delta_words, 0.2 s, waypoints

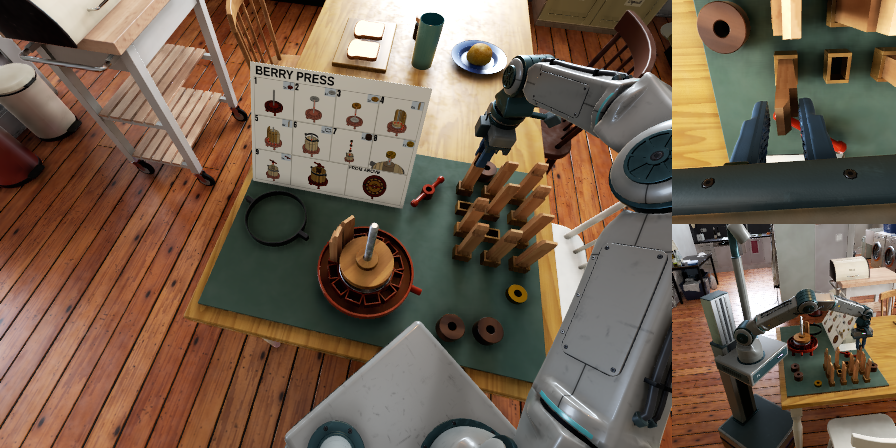R 354 613 527, 0 100 0, -17 0 -99, 24. Base. Head 52 61. Camera 763, 0 87 49, 100 0 0

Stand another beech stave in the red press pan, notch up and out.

R down 6 tipaway 0 B500500500
